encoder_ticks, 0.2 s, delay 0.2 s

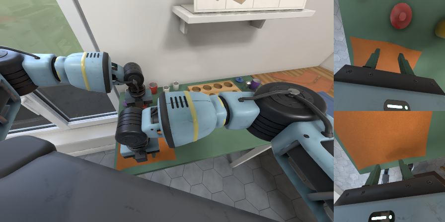R joints 115 -11 -99 100 88 -81 86, 300 136 59, 0 0 -100, 43 -90 0, 51. L joints 124 44 -110 103 -88 74 -97, 501 231 60, 0 0 -100, 43 -90 0, 51. Torso joints 413. Base. Head 15 50. Camera 184 20 495, 62 16 -77, 26 -97 0
3362,1921,917,3184,3049,1129,3021,51,3457,2553,791,3223,1050,2892,944,51,413,0,0,2048,2218,2617

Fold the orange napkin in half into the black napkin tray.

3362,1922,917,3184,3049,1130,3021,51,3457,2552,791,3222,1050,2892,944,51,413,-2,4,2048,2219,2617
